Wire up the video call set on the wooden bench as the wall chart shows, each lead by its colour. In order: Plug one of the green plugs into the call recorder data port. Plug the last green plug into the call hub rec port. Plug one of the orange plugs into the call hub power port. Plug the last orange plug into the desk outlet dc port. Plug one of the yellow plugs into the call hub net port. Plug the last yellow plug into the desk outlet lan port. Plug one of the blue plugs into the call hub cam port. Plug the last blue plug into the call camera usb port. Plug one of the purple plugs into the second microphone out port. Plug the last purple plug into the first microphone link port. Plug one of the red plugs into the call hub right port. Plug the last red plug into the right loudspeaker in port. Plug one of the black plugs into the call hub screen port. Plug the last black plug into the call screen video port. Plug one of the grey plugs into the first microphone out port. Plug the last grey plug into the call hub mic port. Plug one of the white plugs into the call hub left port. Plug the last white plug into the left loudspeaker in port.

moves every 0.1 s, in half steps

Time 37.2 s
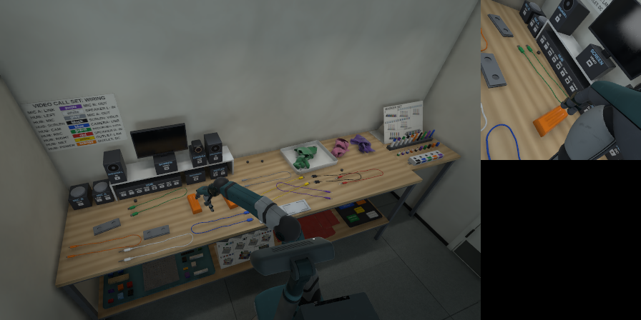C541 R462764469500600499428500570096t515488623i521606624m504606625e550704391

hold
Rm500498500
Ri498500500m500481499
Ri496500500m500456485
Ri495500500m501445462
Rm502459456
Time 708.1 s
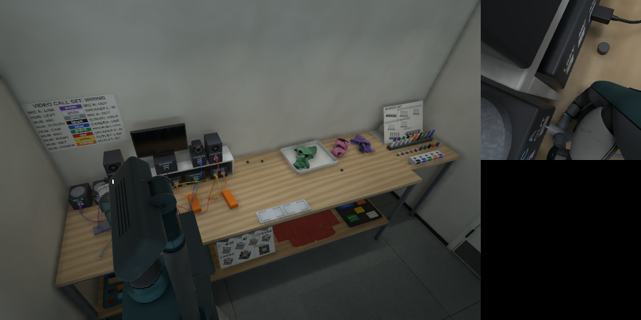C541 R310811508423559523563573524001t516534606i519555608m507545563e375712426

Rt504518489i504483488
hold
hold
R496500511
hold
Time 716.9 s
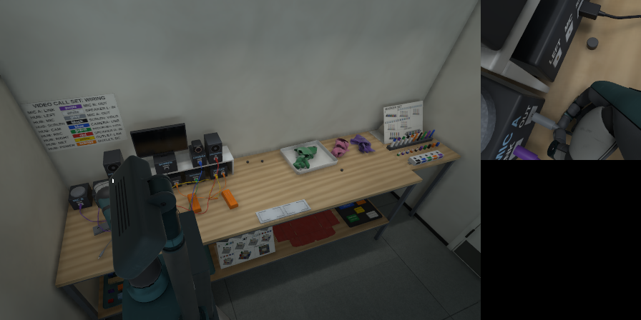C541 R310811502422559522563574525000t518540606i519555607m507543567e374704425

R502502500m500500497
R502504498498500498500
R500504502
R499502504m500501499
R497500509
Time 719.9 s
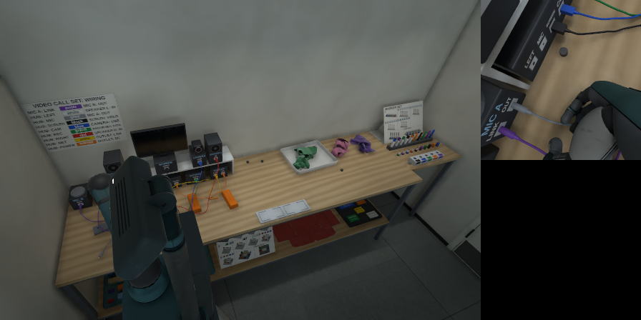C541 R318796489422560520563573525014t517527607i517568608m506544574e377680419

hold
hold
R498500500500500500500
R500500500500498500500
R500496500505484495500
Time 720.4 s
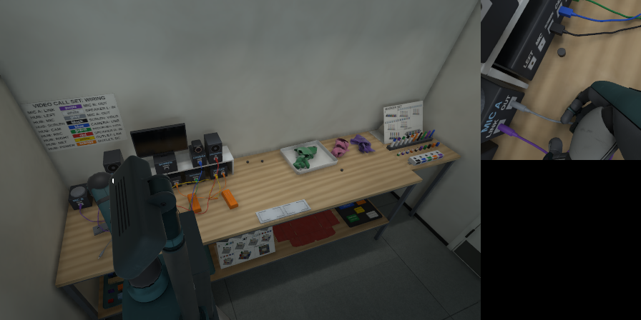C541 R318795488422560520563573526014t517527607i517568608m506544574e377679419

R500494500513466490500
R500490502518452485500
R502488502522446483500
R500488502524444482500
R500488502523444480500
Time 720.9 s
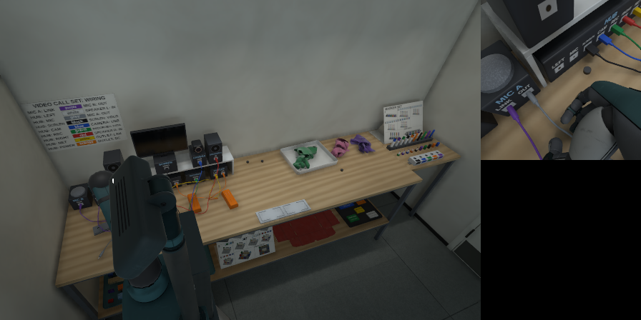C541 R319793487429570496551556565014t517527607i517568608m506544574e379677419

R500488502523442480500
R500488502523444480500
R500490500523444478500
R498490500523444478500
R498490500521450481500
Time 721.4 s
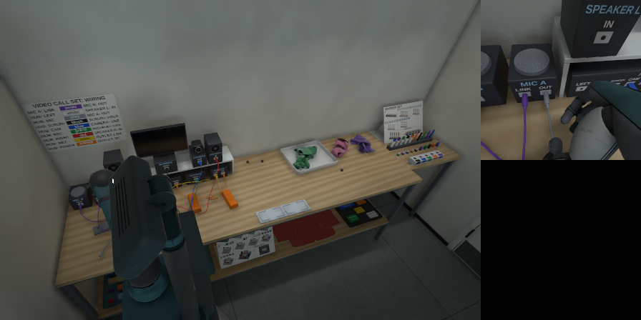C541 R320791487448583481521534592014t517527607i517568608m506544574e380676419

R498490500520458483500
R500494500513474490500
hold
hold
hold
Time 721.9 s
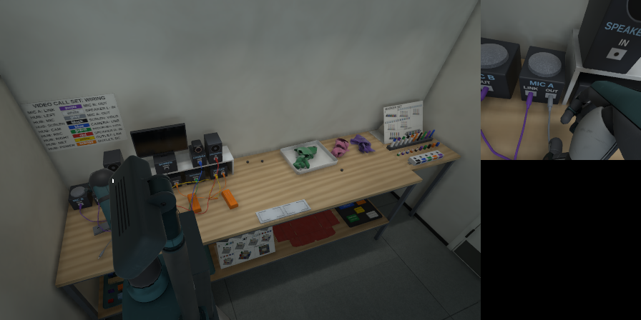C541 R320790487459589480504524597014t517527607i517568608m506544574e380675419

B496500500
B485500500
B469500499
B457500499
B456500499
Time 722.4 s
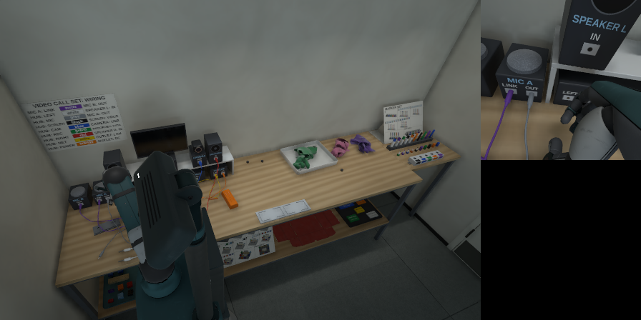C541 R331790491459589480505524597014t517527607i517568608m506544574e391675422

B464500499
B480500499
hold
R496500499
hold
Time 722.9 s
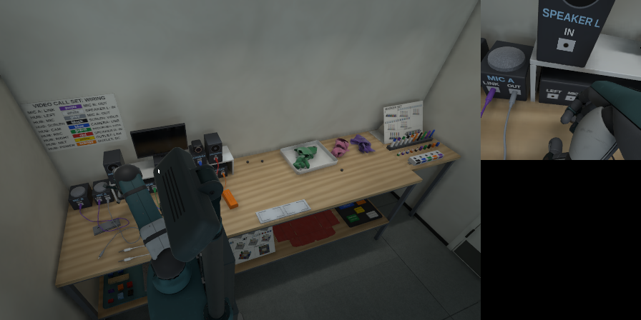C541 R340790494459589480505524597014t517527607i517568608m506544574e400675426

hold
hold
hold
R494504473507482495500
R489506443514464488500
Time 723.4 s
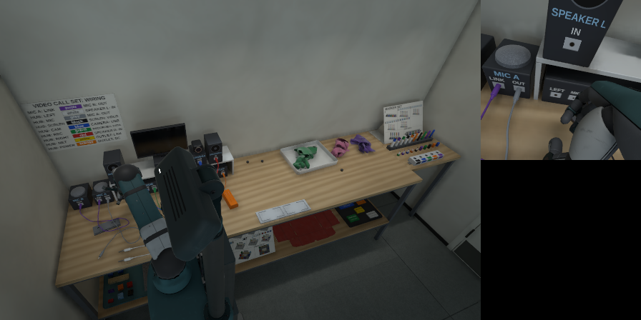C541 R340790491463591480497521598014t517527607i517568608m506544574e400674425

R486508419518452483500
R480510410522444483500
R480512406524440482500
R480510406524440482500
R479510404524442482500
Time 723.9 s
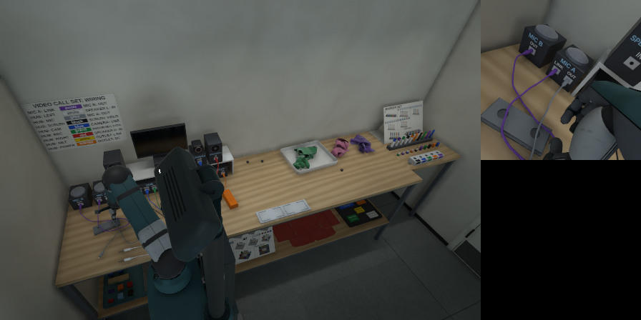C541 R336793468488598487450505586014t517527607i517568608m506544574e395668417

R478510406524442482500
R478512406526440482500
R478512406526440484500
R480514406526442486500
R480516406528442486500
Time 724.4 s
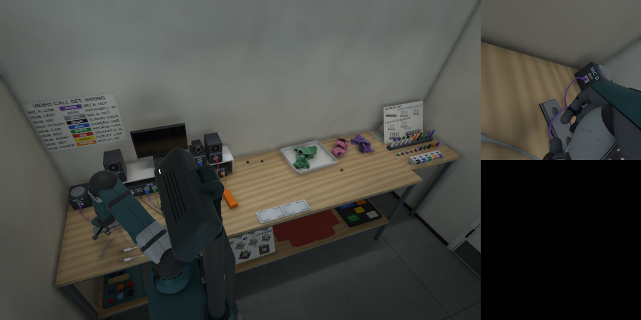C541 R332797445504599510412498548014t517527607i517568608m506544574e389665407

R480518408528442488500
R481522414526446488500
R486532437519462491500
R493536465510480497500
R496524486
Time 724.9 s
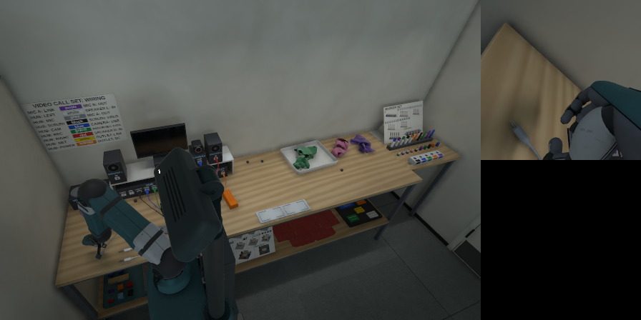C541 R330804430504596529401500515014t517527607i517568608m506544574e381668400

R497510494500498500500
hold
hold
R502520500498504500500
R504542501496506501500
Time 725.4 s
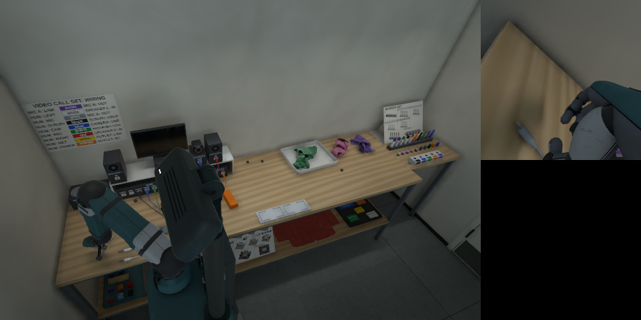C541 R330807429504596528401500516014t517527607i517568608m506544574e380671400

R506552501494506501500
R504548501496506501500
R504538501498504500500
R502528500498502500500
R500524500
